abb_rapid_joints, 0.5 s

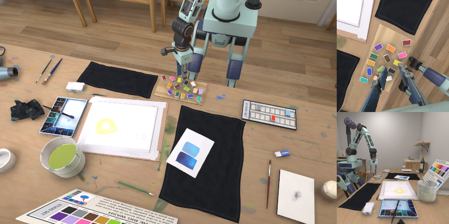R joints 10 30 -13 121 13 31 17, 409 -150 75, 0 1 -100, -77 -63 0, 38. Torso joints 327. Base. Camera 1176 5 936, -52 -16 -84, -26 97 -2
MoveAbsJ [10.5,29.6,-13.2,121.0,13.2,31.2,17.1], vmax, fine, tool0;
g_MoveTo 38.3;
Set_torso [327.2];
Set_base [0.0,0.0,0.0];

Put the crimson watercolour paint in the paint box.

MoveAbsJ [21.0,34.5,-14.9,114.7,16.0,32.8,12.8], vmax, fine, tool0;
